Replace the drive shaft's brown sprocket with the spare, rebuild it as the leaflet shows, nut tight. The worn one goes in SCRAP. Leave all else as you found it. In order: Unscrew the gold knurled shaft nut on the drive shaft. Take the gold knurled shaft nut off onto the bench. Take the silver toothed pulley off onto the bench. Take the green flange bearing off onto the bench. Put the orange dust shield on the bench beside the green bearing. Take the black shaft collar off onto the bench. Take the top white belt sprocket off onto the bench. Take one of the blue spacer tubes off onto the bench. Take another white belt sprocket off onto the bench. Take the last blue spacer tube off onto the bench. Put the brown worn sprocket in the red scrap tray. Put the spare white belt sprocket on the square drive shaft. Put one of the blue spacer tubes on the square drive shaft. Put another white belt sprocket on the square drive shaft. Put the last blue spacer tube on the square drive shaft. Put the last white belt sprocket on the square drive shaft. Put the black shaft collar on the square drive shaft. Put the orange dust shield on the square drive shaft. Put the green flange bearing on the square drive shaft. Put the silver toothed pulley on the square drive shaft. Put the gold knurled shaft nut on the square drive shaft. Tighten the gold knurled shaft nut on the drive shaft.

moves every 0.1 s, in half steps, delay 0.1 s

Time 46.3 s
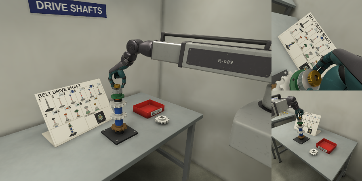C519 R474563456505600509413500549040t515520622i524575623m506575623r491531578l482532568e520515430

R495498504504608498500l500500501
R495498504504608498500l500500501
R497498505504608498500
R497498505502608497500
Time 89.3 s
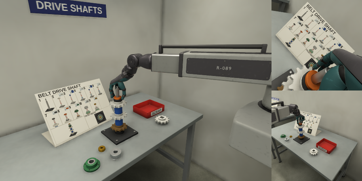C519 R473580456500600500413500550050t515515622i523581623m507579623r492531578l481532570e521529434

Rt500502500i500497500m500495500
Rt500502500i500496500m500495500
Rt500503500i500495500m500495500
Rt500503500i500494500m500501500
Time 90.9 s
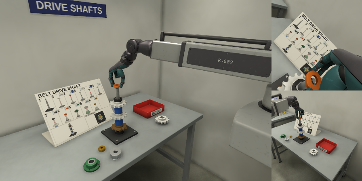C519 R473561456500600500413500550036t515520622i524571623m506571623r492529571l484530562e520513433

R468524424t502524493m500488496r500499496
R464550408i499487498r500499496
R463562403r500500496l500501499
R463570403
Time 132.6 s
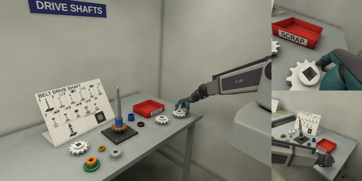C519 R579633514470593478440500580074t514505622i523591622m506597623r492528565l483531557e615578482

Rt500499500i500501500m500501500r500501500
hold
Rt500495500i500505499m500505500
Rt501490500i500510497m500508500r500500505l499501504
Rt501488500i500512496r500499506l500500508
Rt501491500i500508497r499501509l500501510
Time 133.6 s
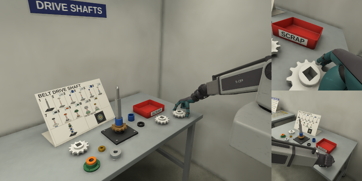C519 R578634514470593478440500580093t515490622i524604619m506605623r491530576l482532567e615578482

hold
hold
R499480502t500504500i500497501m500496500l500500502
R497456500t500507500i500494502m500493500
R488444499t500510500i500491503m500490500
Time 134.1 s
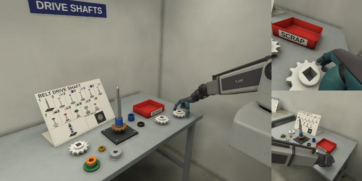C519 R578632514470593478440500580093t515491622i524603619m506605623r491531578l482532569e615577482

R475444497499498502500t500511500i500492502m500489500
R443450491499492502500t500511500i500494502m500489500
R411462484498488503500t500510500i500494501m500490500
R390468476498486503500t500503500i500492501m500495500
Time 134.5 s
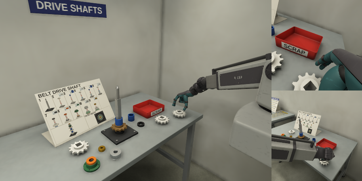C519 R572620512470593476438500579074t515504622i524593622m506592623r491531578l482532570e611567482

R382472470498486503500t500501500m500496500
R381472464497486505500
R380474462497484505500t500501500
R382474458497484505500t499500500i500499500
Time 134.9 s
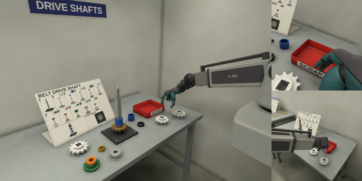C519 R548614506472592472430500572063t515508622i523586623m506585623r491531578l482532570e592562480

R383476454497484505500t500505500i500496501m500496500r500500499l501500500
R386478446497484505500t500501500i500499500m501500500r500500499l500500501
R387478442497484505500t500501500i500501500r500501500
R389478438495484504500m500502500r500501500
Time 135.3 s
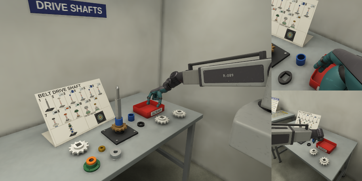C519 R523609495474590466422500563058t515511622i523583624m506583623r491531578l482532570e572558476

R391480435495484504500r499500500
R395482430495484504500r500499500
R396484426497484505500
R400484424497484505500
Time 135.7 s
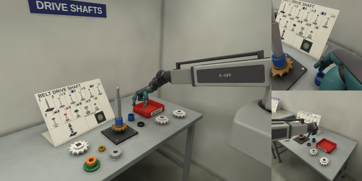C519 R500604481477589461415501553060t515510622i524585623m506585623r491532578l481532571e552555470

R404486422495486504500r500500499
R414492424495486504500
R428502432495488504500
R455526456496492502500
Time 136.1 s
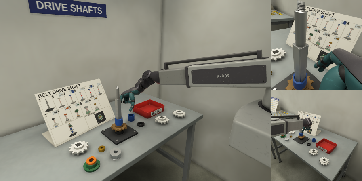C519 R480601464480588456410501543060t515510622i524585623m506585623r491531578l481532571e534554460

R478548479
R493552495
R500546500
R502538501
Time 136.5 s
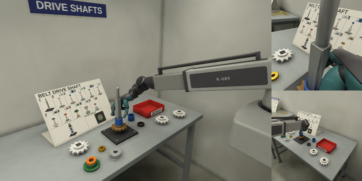C519 R473609457481587454408501540060t515510622i524585623m506585623r491531578l481532571e528561457

R500530503
R500518503
hold
hold
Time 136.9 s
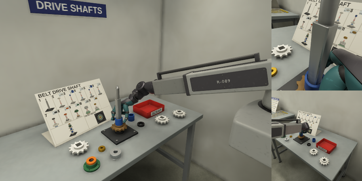C519 R473616457480587454408500540060t515510622i524585623m506585623r491531578l481532571e528567457

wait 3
R503498502
hold
R503498502
hold
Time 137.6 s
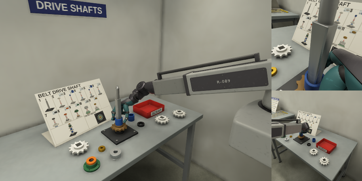C519 R473616457480587454408500540060t515510622i524585623m506585623r491531578l481532571e528567457

hold
Rt500502500i500504500m500498500
Rt500506500i500500499m500495500
Rt500505500
Ri500497500m500495500
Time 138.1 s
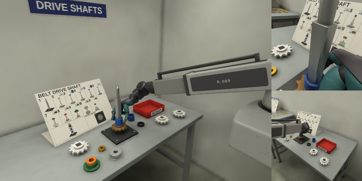C519 R473615457480587454408500540056t515513622i523586623m506582623r491531578l481532571e528567457

Ri500495500m500495500
Rt500501500i500493500m500495500
Rt500501500m500495500
Rt500502500i500495500m500495500
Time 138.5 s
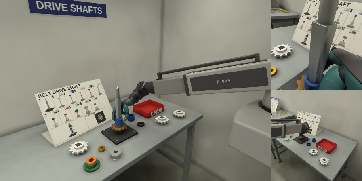C519 R473615457480587454408500540048t515515622i523580623m506576623r491531578l481532571e528567457

Rt500502500i500495500m500495500
Rt500503500i500495500m500495500
Rt500498500i500495500m501500500
Ri500496500
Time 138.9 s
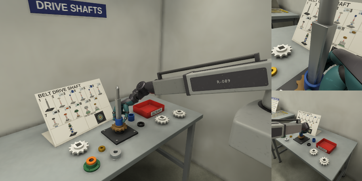C519 R473615457480587454408500540042t515516622i523574623m506572623r491531578l481532571e528567457

Ri500496500m500500499
Rt500507499i500499500m500495499
Rt501516497i499495499m499491498r500499496l501500497
Rt502524494i499491498m499488496l502499496
R502498501t502524494i499490498m499487496r500499496
R500486503i499489499m500486496r500499496l502500496
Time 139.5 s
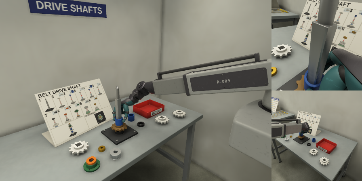C519 R473615457480587454408500540038t515518622i523572623m506571623r491531576l482532568e528567457

R500468503t501523494r500499496l502500496
R502442501i499489498r500499496
R502420501r500499496l501499496
R500406503
